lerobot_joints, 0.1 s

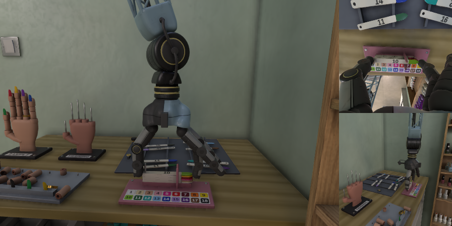R joints 48 41 -14 120 24 22 23, 334 -477 57, -1 0 -100, -25 -97 0, 122, tips 0 -72 179, 30 126 156, 0 73 179, -30 126 155. Torso joints 541. Base. Camera -134 -397 284, 97 -18 -18, -18 -98 0
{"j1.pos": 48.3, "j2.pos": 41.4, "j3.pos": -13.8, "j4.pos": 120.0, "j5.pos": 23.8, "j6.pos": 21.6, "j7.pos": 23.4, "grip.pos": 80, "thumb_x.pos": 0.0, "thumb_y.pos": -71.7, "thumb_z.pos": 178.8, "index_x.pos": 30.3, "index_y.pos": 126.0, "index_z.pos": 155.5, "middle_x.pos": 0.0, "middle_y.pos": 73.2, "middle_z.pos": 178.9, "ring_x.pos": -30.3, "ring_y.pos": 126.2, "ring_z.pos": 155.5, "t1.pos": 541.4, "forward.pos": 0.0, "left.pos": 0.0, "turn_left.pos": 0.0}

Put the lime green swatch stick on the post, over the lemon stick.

{"j1.pos": 48.3, "j2.pos": 41.4, "j3.pos": -13.8, "j4.pos": 120.0, "j5.pos": 23.9, "j6.pos": 21.5, "j7.pos": 23.3, "grip.pos": 81, "thumb_x.pos": 0.0, "thumb_y.pos": -72.8, "thumb_z.pos": 178.8, "index_x.pos": 30.3, "index_y.pos": 125.4, "index_z.pos": 156.1, "middle_x.pos": 0.0, "middle_y.pos": 74.3, "middle_z.pos": 178.9, "ring_x.pos": -30.3, "ring_y.pos": 125.5, "ring_z.pos": 156.2, "t1.pos": 541.3, "forward.pos": -0.1, "left.pos": 0.0, "turn_left.pos": 0.0}
